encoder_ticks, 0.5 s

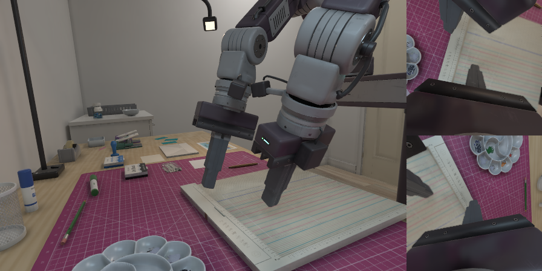R joints -20 65 64 -12 34 -54, 605 -22 77, 31 -1 -95, 94 -11 31, 0. L joints -4 61 82 39 39 -110, 517 54 59, 4 -41 -91, -99 -14 2, 0. Torso joints 645. Camera 746 385 245, -31 -93 -18, -94 32 -5
1821,2791,2777,1911,2433,1430,0,2007,2745,2980,2495,2497,801,0,645

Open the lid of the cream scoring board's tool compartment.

1814,2941,2599,1933,2425,1283,0,2011,2765,2955,2500,2508,766,0,645
